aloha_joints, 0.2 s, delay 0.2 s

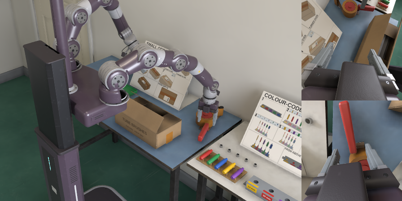R joints 14 68 28 41 0 43 141, 553 -317 836, -2 0 -100, -42 91 1, 70. L joints 2 26 30 99 -103 -41 38, 475 60 1033, 21 -63 -74, -95 -31 0, 94. Torso joints 806. Base. Camera -755 -1357 2014, 56 63 -54, 75 -66 0
[0.035, 0.459, 0.523, 1.725, -1.791, -0.717, 0.659, 1.00, 0.253, 1.194, 0.488, 0.714, -0.007, 0.757, 2.458, 0.74, 0.806, 0.000, 0.000, 0.000]

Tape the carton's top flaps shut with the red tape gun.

[0.035, 0.462, 0.525, 1.724, -1.789, -0.717, 0.656, 1.00, 0.253, 1.393, 0.420, 0.597, -0.008, 0.737, 2.457, 0.74, 0.807, 0.000, 0.000, 0.000]
